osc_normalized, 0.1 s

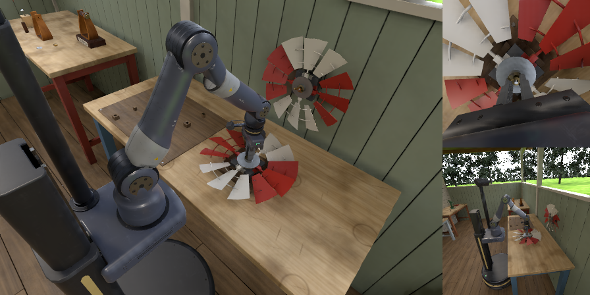R 484 -87 79, 0 0 -100, 51 86 0, 17. Base. Camera -129 -493 779, 55 49 -68, 70 -71 4

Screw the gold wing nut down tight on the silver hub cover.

[0.000, 0.000, -0.003, 0.000, 0.001, -0.302, 1.00, 0.000, 0.000, 0.000]
